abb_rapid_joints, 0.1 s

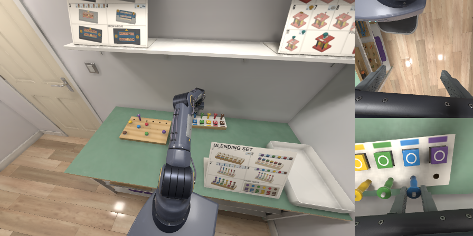R joints 70 54 -33 43 30 60 -22, 150 -831 899, 4 -13 -99, 95 31 0, 26. L joints -7 -8 7 127 -20 67 23, 278 208 1109, 0 0 -100, 0 100 0, 110. Torso joints 590. Base. Head -67 46. Camera 2 -77 1606, 27 -64 -72, -92 -39 0
T_ROB_R: MoveAbsJ [70.5,54.1,-32.6,43.0,29.5,60.4,-21.6], vmax, fine, tool0;
T_ROB_R: g_MoveTo 26.4;
T_ROB_L: MoveAbsJ [-7.2,-8.1,6.8,127.3,-20.0,67.1,22.8], vmax, fine, tool0;
T_ROB_L: g_MoveTo 110.0;
Set_torso [590.4];
Set_base [0.0,0.0,0.0];
Set_head [-67.1,45.7];

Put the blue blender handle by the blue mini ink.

T_ROB_R: MoveAbsJ [70.6,54.7,-32.4,42.9,29.7,60.0,-21.6], vmax, fine, tool0;
T_ROB_R: g_MoveTo 16.4;
T_ROB_L: MoveAbsJ [-7.3,-8.1,6.8,127.3,-20.0,67.1,22.9], vmax, fine, tool0;
Set_head [-67.0,45.7];
